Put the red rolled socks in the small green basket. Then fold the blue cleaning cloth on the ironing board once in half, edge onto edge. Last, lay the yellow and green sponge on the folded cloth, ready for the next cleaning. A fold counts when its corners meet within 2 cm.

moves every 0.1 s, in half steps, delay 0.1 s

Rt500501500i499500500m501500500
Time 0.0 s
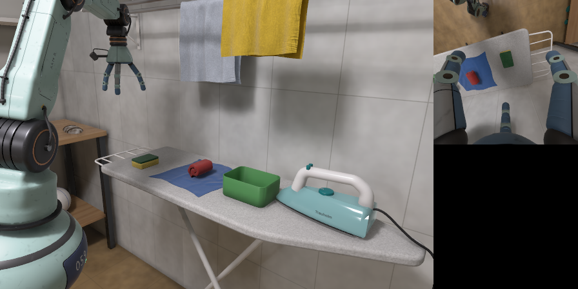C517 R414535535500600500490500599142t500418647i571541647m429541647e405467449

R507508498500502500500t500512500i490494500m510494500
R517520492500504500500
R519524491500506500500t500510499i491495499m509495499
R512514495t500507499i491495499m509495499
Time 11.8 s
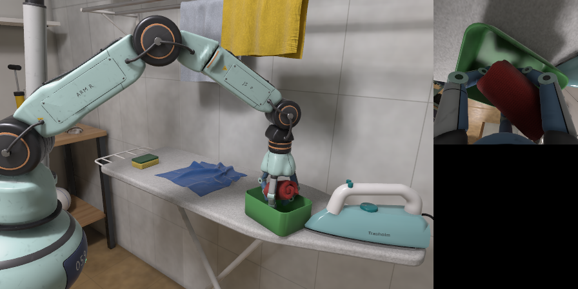C517 R542602441500600500556500417038t500468646i522512644m479512644e467498426

Ri517510502
Rt500495500m491505500
Ri508504501m492503500
Ri509503500m490503500
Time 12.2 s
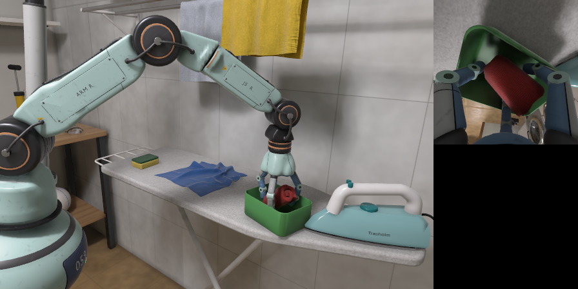C517 R542602442501600500556500417072t500452646i536522646m465522646e467497426

Ri510503500m489503500
Ri511503500m488504500
Ri512504500m486504500
Ri514504500m485504500
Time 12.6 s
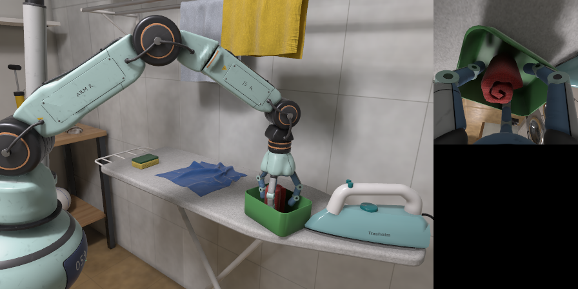C517 R542602442501600500556500417073t500452646i536523647m464523647e467497426

Ri515504500m484504500
Ri516504499m483504499
Ri517504499
Ri518504499m482503499
Ri519505498m481503498
Ri520505498m480504498
Ri521505498m479504498
Ri522505498m477504498
Ri523505498m476504498
Ri525505498m475504498
Rm474504497
Ri527505497m474504497
Ri527505497m473504496
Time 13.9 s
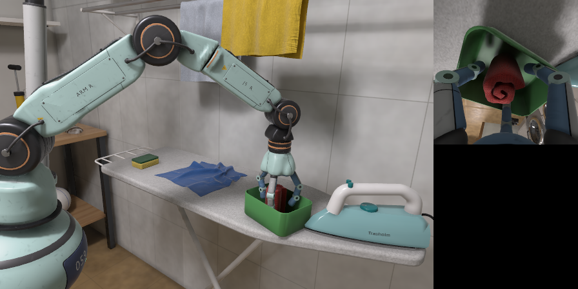C517 R542602442501600500557500418074t500452646i537524647m463524647e467497426

Ri528505496m472504496
Ri529506496m471504496
Ri530506496m470504496
Ri531506496m469504496
Ri532506495m468504495
Ri533506495m467504495
Ri534506495m466504495
Ri535506494m465505494
Ri536506494m464505494
Rm463505493
Ri537506493
Ri538506493m462505493
Ri539507492m461505492
Ri540507492m460505492
Ri541507492m459505492
hold
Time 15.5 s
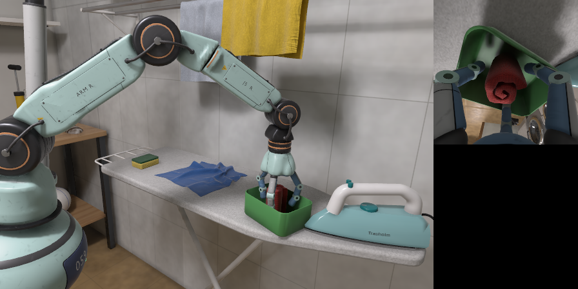C517 R542602442501600500557500418075t500452646i537524647m463524647e467497426

Ri542507491m458505491
Ri543507491m457505491
Ri544507490m456506490
Rm455506490
Ri545507490
Ri545506490
Rm454505489
hold
Ri546506489
Rm453505489
Ri546505489
R500500500t500502500i545504490m454504490
R497500510
R491500522m454503490
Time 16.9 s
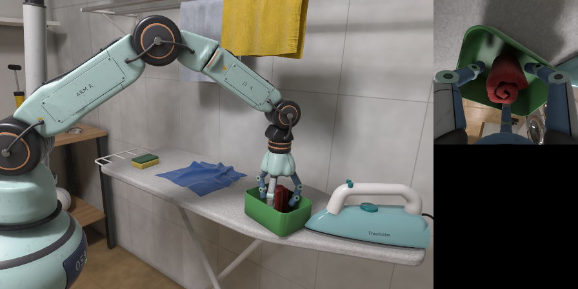C517 R542602442501600500556500417075t500452646i537524647m462523647e467497427

R485500535499498502500
R480502546500496500500i546503489m454503489
R479500556500490500500
R476500560502486501500
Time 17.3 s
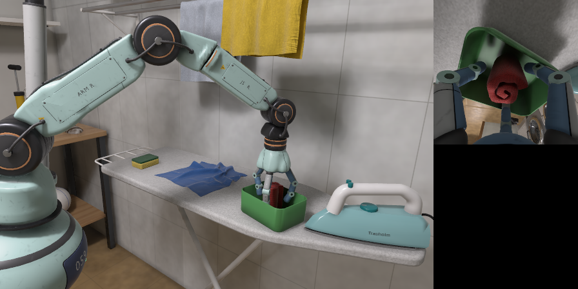C517 R539602450500600500558500419074t500453646i538523647m462523647e465497431

R476500560502484501500
R476500560500482500500i546503489
R476500560500482500500
R476504560502482501500
